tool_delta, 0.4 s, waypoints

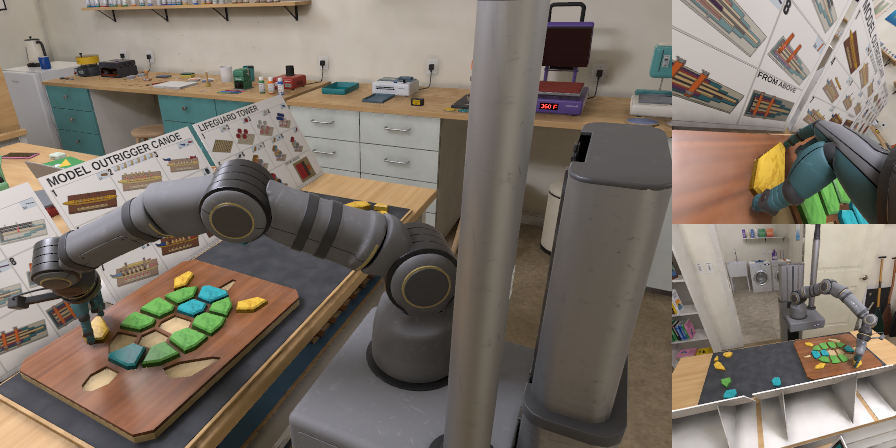R -461 542 737, 0 100 0, -21 0 98, 49, tips 13 -2 105, 13 82 106, 5 38 52. Base. Camera 589, -2 44 90, 100 4 0

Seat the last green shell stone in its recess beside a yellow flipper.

R500500465500500500505t500496500i500503500m500500506
